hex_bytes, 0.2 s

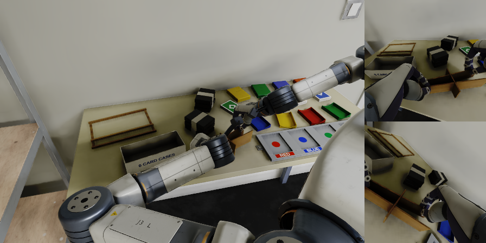R 195 604 696, -12 99 4, -57 -10 82, 0, tips 15 41 124, 24 53 125, 7 54 125, -10 43 56, -22 42 51. L 80 605 581, 35 87 35, 69 2 -73, 0, tips 16 -41 124, 19 -53 125, 6 -45 63, -10 -43 56, -22 -42 51. Base. Camera 671, -2 63 78, 100 3 0

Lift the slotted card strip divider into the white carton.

7FE7F67CB7FD7FC81CFFF8008008008008008008087EC7FE80080080080080080081980F7D580F7FE7E7FFF800800800800800800800800800800800800800800800800800800
